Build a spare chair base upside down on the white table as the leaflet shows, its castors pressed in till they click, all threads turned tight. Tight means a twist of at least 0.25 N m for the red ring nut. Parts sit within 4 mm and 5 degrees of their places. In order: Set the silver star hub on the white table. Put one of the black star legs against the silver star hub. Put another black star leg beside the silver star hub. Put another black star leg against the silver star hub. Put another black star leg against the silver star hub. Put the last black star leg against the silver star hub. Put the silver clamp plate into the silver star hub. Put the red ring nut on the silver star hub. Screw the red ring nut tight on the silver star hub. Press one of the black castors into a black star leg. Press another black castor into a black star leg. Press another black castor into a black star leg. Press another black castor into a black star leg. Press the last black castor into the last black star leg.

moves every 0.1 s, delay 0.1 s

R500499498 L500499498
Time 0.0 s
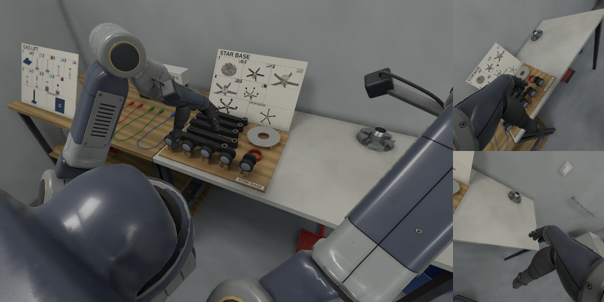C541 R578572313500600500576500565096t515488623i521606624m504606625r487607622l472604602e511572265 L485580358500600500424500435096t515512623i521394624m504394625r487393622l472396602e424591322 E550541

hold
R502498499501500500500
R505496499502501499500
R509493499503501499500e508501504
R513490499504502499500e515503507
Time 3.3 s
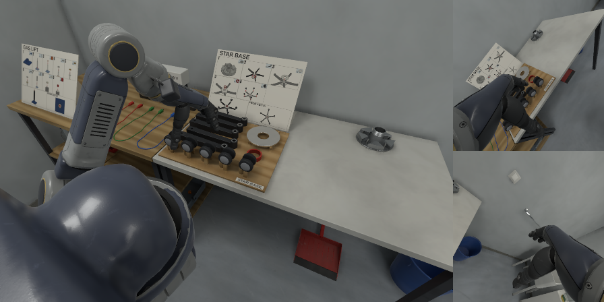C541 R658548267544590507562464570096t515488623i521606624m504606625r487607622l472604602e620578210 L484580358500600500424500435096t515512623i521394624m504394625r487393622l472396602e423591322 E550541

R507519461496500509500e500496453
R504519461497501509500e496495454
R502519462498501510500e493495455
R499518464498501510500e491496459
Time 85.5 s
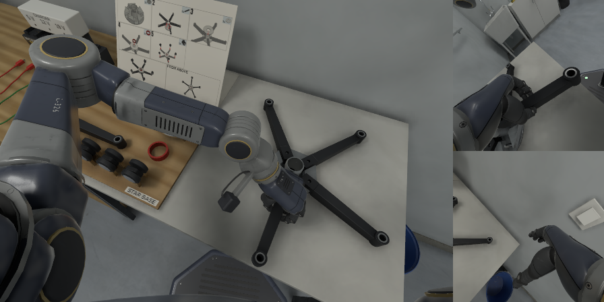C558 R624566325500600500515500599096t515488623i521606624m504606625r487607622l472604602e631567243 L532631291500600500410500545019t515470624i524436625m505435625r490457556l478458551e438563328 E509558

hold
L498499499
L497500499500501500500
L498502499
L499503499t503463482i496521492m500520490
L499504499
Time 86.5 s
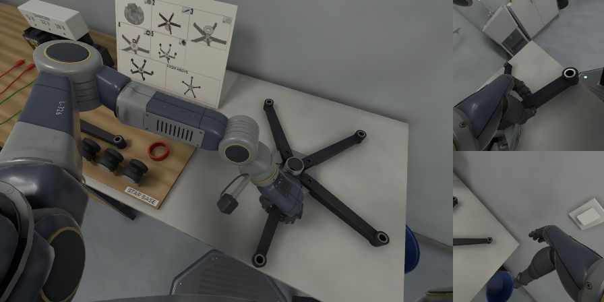C558 R624566325500600500515500599096t515488623i521606624m504606625r487607622l472604602e631567243 L532634291500600500411500545019t515470624i521435625m505436624r490457556l478458551e437566327 E509558

L499508499
L499511500
L498512500t505460481i500518493m500517493
L498512500
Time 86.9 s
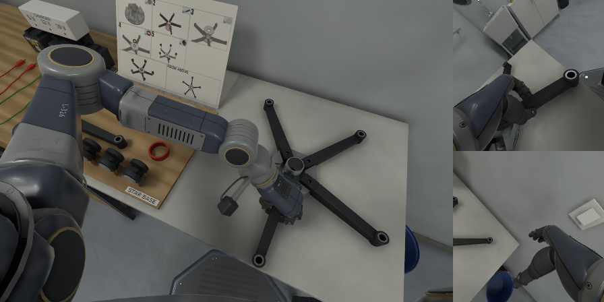C558 R625566326500600500515500599096t515488623i521606624m504606625r487607622l472604602e631567244 L532636291501600500411501545019t515471624i521437624m505438623r490457556l478458551e438567328 E509558

hold
hold
hold
L498503500e502499500
L498494500e500492501
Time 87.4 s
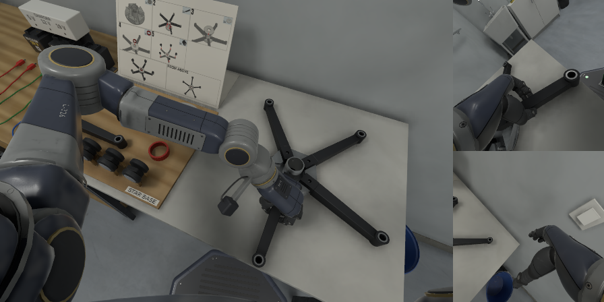C558 R625567326500600500515500599096t515488623i521606624m504606625r487607622l472604602e631567244 L532636291501600500411501545019t515471624i523437624m504438623r490457556l478458551e438568328 E509558

L498488500
L498484499
L498489498
L499495498
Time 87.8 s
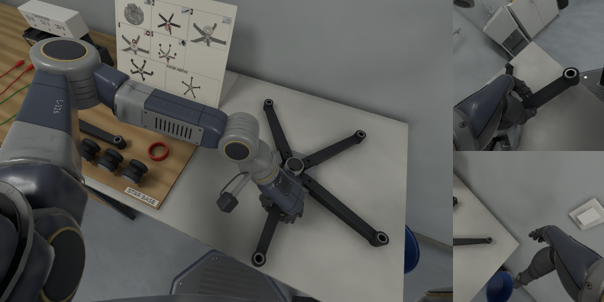C558 R624567325500600500515500599096t515488623i521606624m504606625r487607622l472604602e631567243 L531632291500600500411500545019t516471624i523436625m504436624r490457556l478458551e437564327 E509558

hold
hold
L500500500500502500500
L500501499500503500500
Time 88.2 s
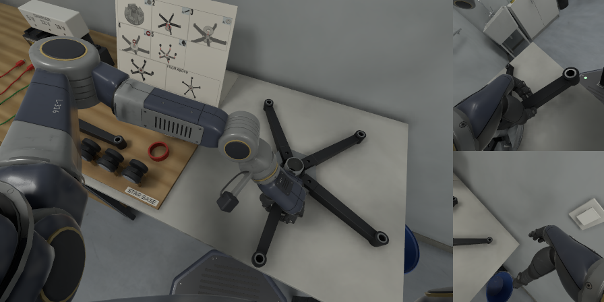C558 R624567325500600500515500599096t515488623i521606624m504606625r487607622l472604602e631567243 L532631291500600500411500546019t516471624i523436625m504436624r490457556l478458551e437564327 E509558

L500502498
L500503499t504461481i498519493m501518491
L499505500
L499507499
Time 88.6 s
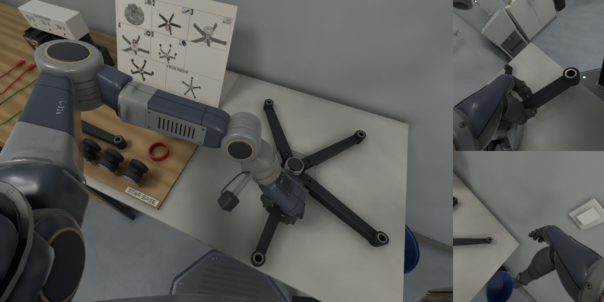C558 R624567325500600500515500599096t515488623i521606624m504606625r487607622l472604602e631567243 L532633291500600500412500548019t516471624i523436625m506436624r490457556l478458551e438565328 E509558

L499508499
L499508499
L499508499
L499508499e501503500
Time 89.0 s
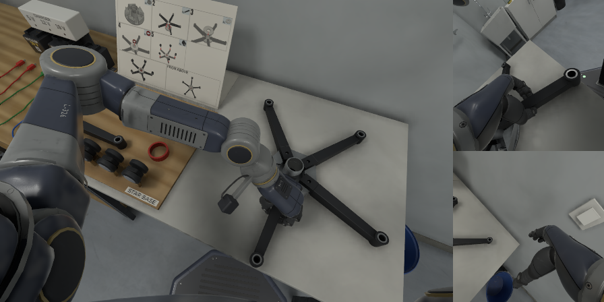C558 R624567325500600500515500599096t515488623i521606624m504606625r487607622l472604602e631567243 L532637291500600500412500547019t516471624i523436625m507436624r490457556l478458551e438568327 E509558

L499507499e501502500
L499505499e500503500
L499503499e500502500
hold
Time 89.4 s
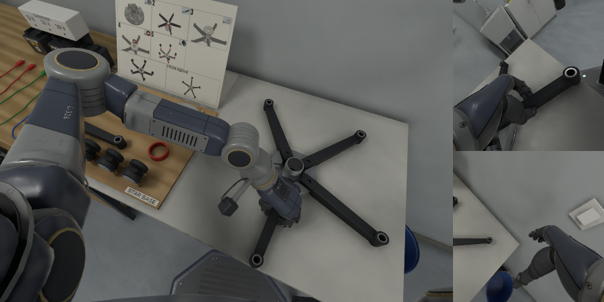C558 R624567325500600500515500599096t515488623i521606624m504606625r487607622l472604602e631567243 L532639291500600500412500547019t516471624i523436625m507436624r490457556l478458551e439569327 E509558

hold
hold
L499499499t505461481m498519490
hold
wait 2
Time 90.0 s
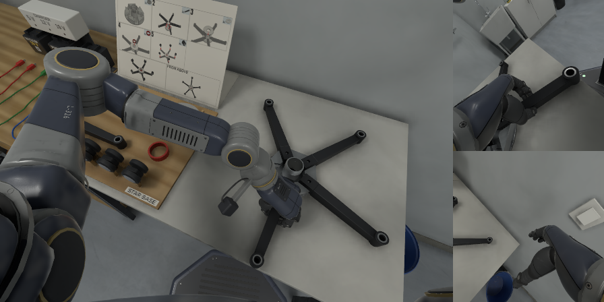C558 R624567325500600500515500599096t515488623i521606624m504606625r487607622l472604602e631567243 L532639291499600500412500548019t516470624i523436625m504436624r490457556l478458551e439569327 E509558

L499500500t503475491i499512496m501512495
Lt500496499i500502499m501502499
Lt500501500i500499500m500499500
Lt500502500i500498500m499498500
Lt500503500i500497500m499497500
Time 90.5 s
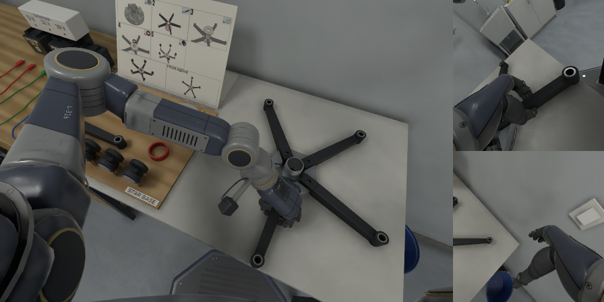C558 R624567325500600500515500599096t515488623i521606624m504606625r487607622l472604602e631567243 L532639291500600500412500548023t516473624i523434625m504435624r490457556l478458551e439569327 E509558

Lt500507500i500494500m500494500r500501501l500501501
Lt499508500i500492500m501492500r500501502l500500503
Lt499505500i500495501m502495501r500502506l500501504
Li501499500m502498501r500501504l501502506
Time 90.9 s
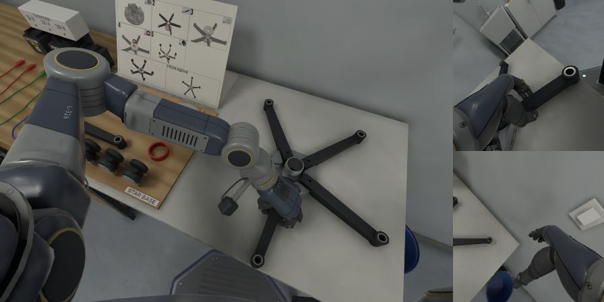C558 R624567325500600500515500599096t515488623i521606624m504606625r487607622l472604602e631567243 L532639291500600500412500548037t516479624i523427625m504428625r490458557l478458552e439569327 E509558

Lt500499500r500502506
L499496499r500501505l501501502
L499488499m501500500l500500502
L497480500
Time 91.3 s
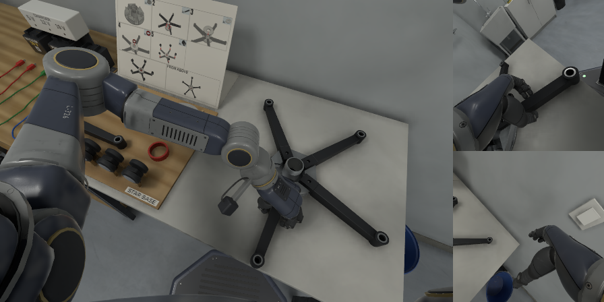C558 R624567325500600500515500599096t515488623i521606624m504606625r487607622l472604602e631567243 L532638291500600500412500548037t515479624i524428625m506427625r490460564l478460557e438569327 E509558

L493473503r500500501
L485472511500498500500l501500501e480485496
L474476524500496500500e464487491
L465483536500492500500e452494484
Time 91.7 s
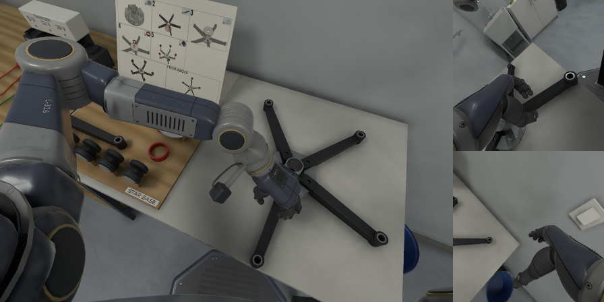C558 R624567325500600500515500599096t515488623i521606624m504606625r487607622l472604602e631568243 L527628295500600500411500546037t515479624i524428625m507427625r490460566l478460559e433564327 E509558

L461489546500486500500e450496479
L460494552500481500500l500501500e453496475
L459497554500478500500e458497473
L459498553500476500500e464497473
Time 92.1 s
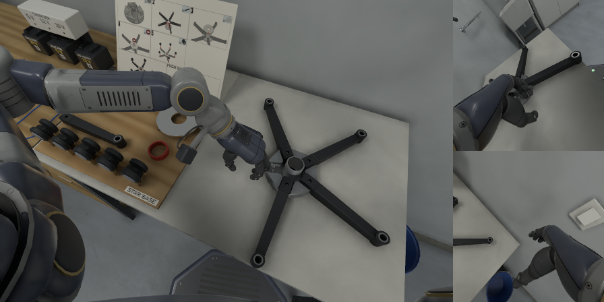C558 R624566325500600500515500599096t515488623i521606624m504606625r487607622l472604602e631568243 L510622316501600500403501523037t515479624i524428625m507427625r490460566l479461559e412561317 E509558

L457500551500475501500e469497474
L456500548500475501500e474495476
L453500542500476500500e476495474
L450499535501476500500e476494471
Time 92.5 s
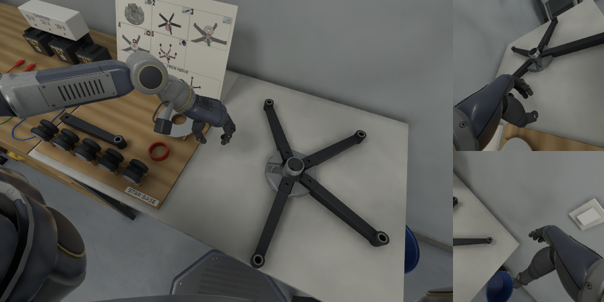C558 R625567325500600500515500599096t515488623i521606624m504606625r487607622l472604602e631567243 L491622338500600499401500485037t515479624i524428625m507427625r490460566l478461559e397559305 E509558

L446499528501475501500e476494468
L443500521500475501500e478492465
L440500514500476500500e479491462
L437499509500476500500e480492457
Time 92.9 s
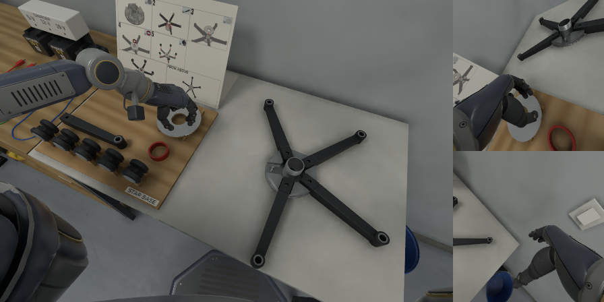C558 R625566325500600500515500599096t515488623i521606624m504606625r487607622l472604602e631567243 L466622350500600499414500449037t515479624i524428625m507427625r490460566l478461559e387556290 E509558

L435499504501475500500e484490456
L434501499500476501500e487493456
L433500498500477501500e491493459
L435502497500479500500e495497465
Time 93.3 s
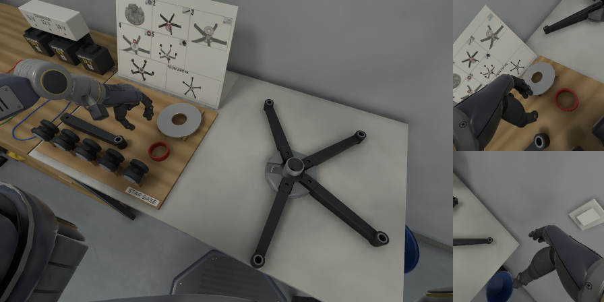C558 R625567326500600500515500599096t515488623i521606624m504606625r487607622l472604602e631568243 L433623351500600500442500419037t515479624i524428625m507427625r490460566l478461559e379553266 E509558

L442503498500484500500e497503472
L450505500500490501500e498507480
L459506503500494501500e499510490
L468508504500496500500e499512495
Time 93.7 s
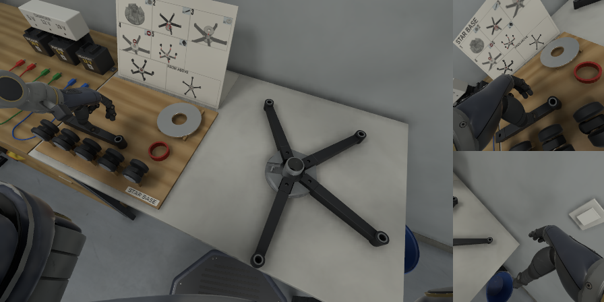C558 R625567326500600500515500599096t515488623i521606624m504606625r487607622l472604602e632567244 L411625351500600500457500410037t515479624i524428625m507427625r490460566l478461559e378556256 E509558

L478511504500498500500e499512500
L487511503
hold
hold
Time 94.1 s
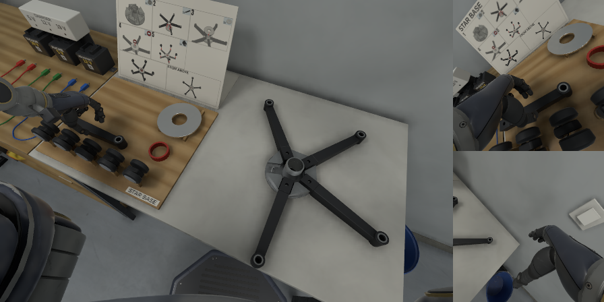C558 R625567326500600500515500599096t515488623i521606624m504606625r487607622l472604602e632568243 L404629352501600500459500409037t515479624i524428625m507427625r490460566l478461559e378560255 E509558

L500499499
hold
L500502499
L500507499
L500511499
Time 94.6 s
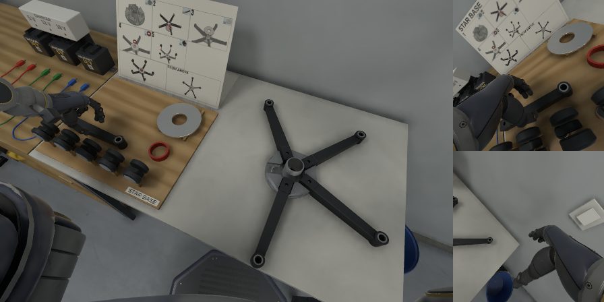C558 R625567326500600500515500599096t515488623i521606624m504606625r487607622l472604602e631568243 L404629353500600500459500409037t515479624i524428625m507427625r490460566l478461559e378560256 E509558

L500513499
L500513499
L500510499
L500507499
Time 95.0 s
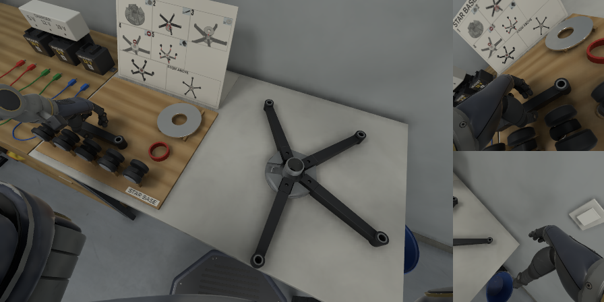C558 R625567326500600500515500599096t515488623i521606624m504606625r487607622l472604602e631568243 L404635352500600500459500409037t515479624i524428625m507427625r490460566l478461559e378564256 E509558

hold
hold
hold
hold
hold
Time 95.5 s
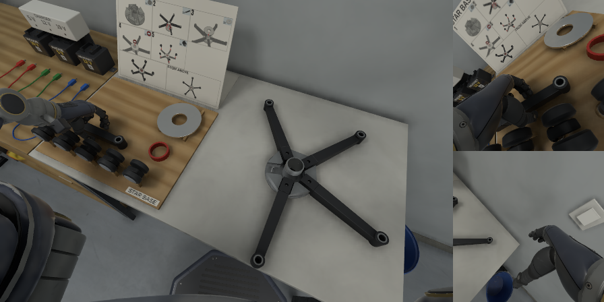C558 R625567326500600500515500599096t515488623i521606624m504606625r487607622l472604602e631568243 L404637352500600500459500409037t515479624i524428625m507427625r490460566l478461559e378565256 E509558

hold
L501499499
Le500497503
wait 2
Lt500498500i500501500m500503500
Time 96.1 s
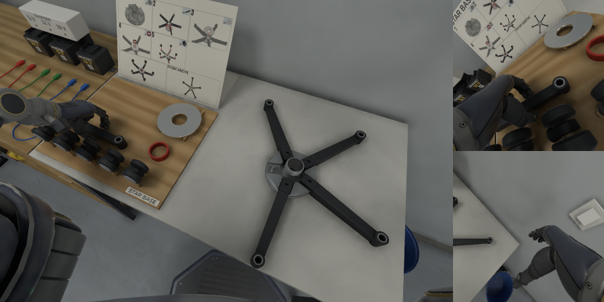C558 R625567326500600500515500599096t515488623i521606624m504606625r487607622l472604602e631568243 L405637352500600500459500409037t515479624i524428625m507427625r490460566l478461559e378564256 E509558

Lt500489500i500510500m500511500
Lt500488500i500511500m500512500
Lt500489500i500511500m500506500
Lt500501499i500502500
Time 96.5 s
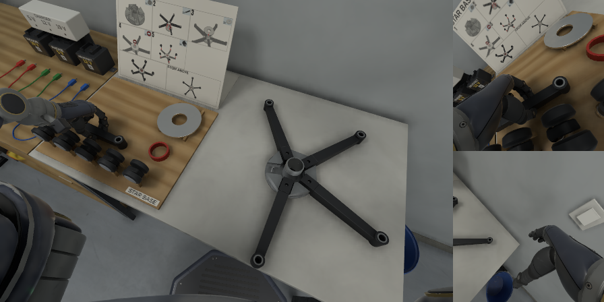C558 R625567326500600500515500599096t515488623i521606624m504606625r487607622l472604602e631568243 L405637352500600500459500409022t515472625i524436625m507436626r490460566l478461559e378564256 E509558

Lt501487496i499505498m499507497r500500499
Lt503472489i497512495m499515493r500500497l501499498
Lt505459480i497519492m499521489
Lm499520490r500500497l501499497
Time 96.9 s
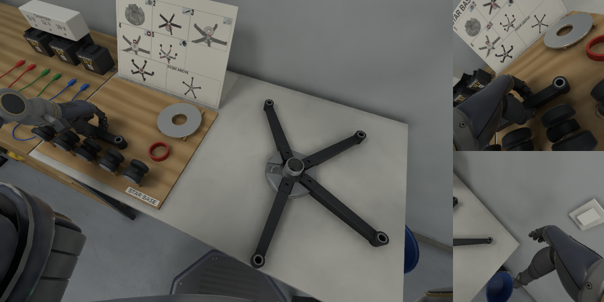C558 R625567326500600500515500599096t515488623i521606624m504606625r487607622l472604602e632568243 L405637352500600500459500409019t515471624i524437625m506437625r490460564l479461558e378564256 E509558

Li497519493m498520490r500500497
Lt504461481l500500498
Lr500500497l500500498
hold
